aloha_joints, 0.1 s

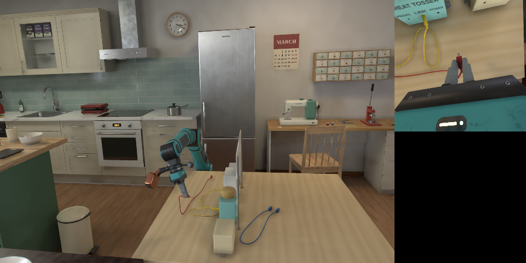R joints 18 43 44 19 84 89, 1058 -241 148, 24 27 -93, 94 -31 16, 12. Base. Camera 2431 -343 776, -97 12 -22, 13 99 -4
[0.308, 0.752, 0.770, 0.337, 1.457, 1.545, 0.11, 0.000, 0.000, 0.000]

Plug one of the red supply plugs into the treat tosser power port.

[0.265, 0.793, 0.798, 0.342, 1.525, 1.605, 0.00, 0.000, 0.000, -0.001]
